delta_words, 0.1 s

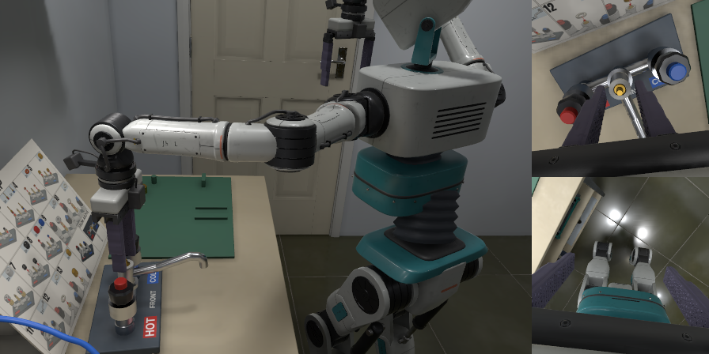R 243 323 1299, 0 100 0, 86 0 51, 128. L -244 557 732, 0 100 0, 9 0 100, 42. Base. Camera 685, 3 45 89, 100 -6 0

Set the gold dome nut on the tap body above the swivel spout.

R right 0 L left 3 up 24 away 16 cw 3
